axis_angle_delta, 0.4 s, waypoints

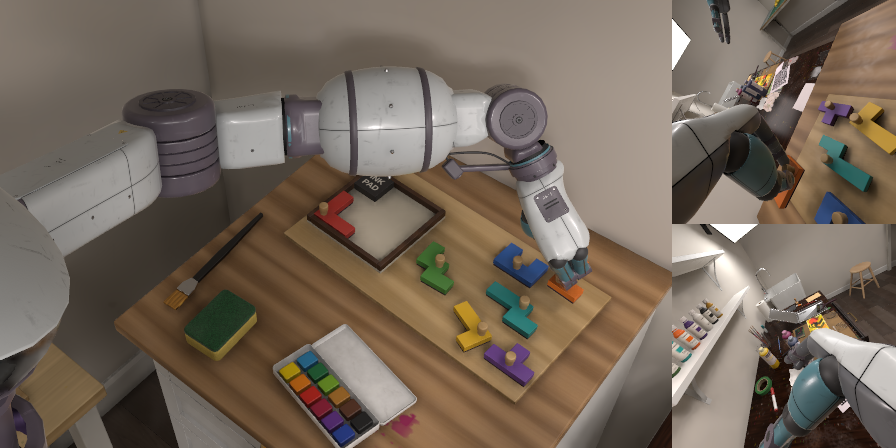R 503 -559 282, 85 -11 -52, -23 -96 -17, 119, tips 21 -14 152, 30 130 154, 6 130 155. L 790 -123 92, 29 -16 -94, 48 88 0, 0, tips 21 -43 153, 24 -73 155, 9 -54 81. Base. Camera -23 -399 1082, 51 44 -74, 65 -76 -1

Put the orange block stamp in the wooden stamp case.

right position: 0.0 0.0 0.0
left position: -0.1 0.2 0.3; rotation: 0.02 0.17 0.98 0.7; gripper: 0.0; thumb: 0.1 -0.8 -0.3; index: 0.1 0.8 -0.3; middle: 0.0 -0.2 -0.3
base: 0.0 0.0 0.0
